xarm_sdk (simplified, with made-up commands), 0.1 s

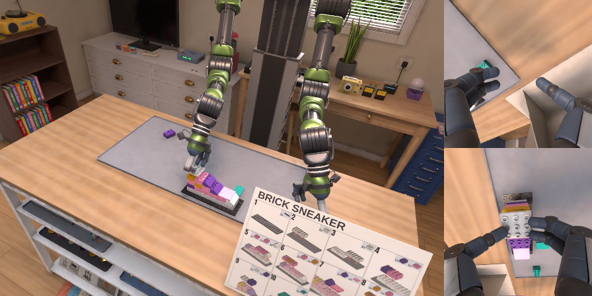R 705 -13 969, 2 -1 -100, -100 2 -3, 30, tips 0 -24 129, 12 23 131, -12 23 131. L 699 383 978, -1 -2 -100, 69 73 -2, 56, tips 0 37 135, 12 -36 136, -12 -36 135. Base. Camera 1368 353 1662, -73 -30 -61, -44 90 8
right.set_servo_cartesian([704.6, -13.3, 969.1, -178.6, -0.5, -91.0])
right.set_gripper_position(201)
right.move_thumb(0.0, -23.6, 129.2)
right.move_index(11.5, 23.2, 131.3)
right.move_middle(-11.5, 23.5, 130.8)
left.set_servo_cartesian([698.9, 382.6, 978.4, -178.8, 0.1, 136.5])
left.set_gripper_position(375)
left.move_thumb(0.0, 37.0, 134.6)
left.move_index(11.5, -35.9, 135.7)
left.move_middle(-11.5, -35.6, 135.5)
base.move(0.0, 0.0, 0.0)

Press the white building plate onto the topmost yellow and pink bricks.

right.set_servo_cartesian([705.2, -12.5, 963.6, -179.0, -0.7, -91.5])
right.set_gripper_position(101)
right.move_thumb(0.0, -20.4, 127.6)
right.move_index(11.5, 19.2, 129.9)
right.move_middle(-11.5, 21.3, 130.2)
left.set_servo_cartesian([699.0, 382.8, 978.2, -178.8, 0.1, 136.5])
left.set_gripper_position(373)
left.move_thumb(0.0, 37.0, 134.7)
left.move_index(11.5, -35.3, 135.1)
left.move_middle(-11.5, -35.1, 135.2)
base.move(0.0, 0.1, 0.0)
